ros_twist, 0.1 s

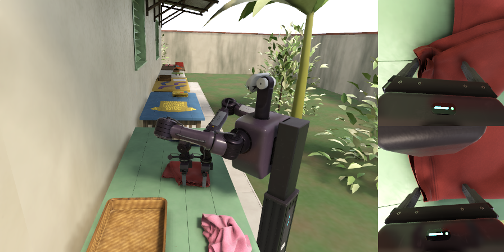R 324 87 824, 3 2 -100, 66 -75 0, 108. L 415 161 825, -3 -3 -100, 66 -75 0, 108. Base. Camera -451 1049 1625, 65 -68 -35, -72 -70 3

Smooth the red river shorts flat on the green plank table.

right_twist: {linear: {x: -0.024, y: 0.035, z: 0.003}, angular: {x: 0.03, y: 0.09, z: -0.01}}
right_gripper: {position: 0.107}
left_twist: {linear: {x: -0.023, y: 0.029, z: 0.002}, angular: {x: 0.04, y: 0.07, z: 0.00}}
left_gripper: {position: 0.105}
cmd_vel: {linear: {x: 0.000, y: 0.000}, angular: {z: 0.00}}
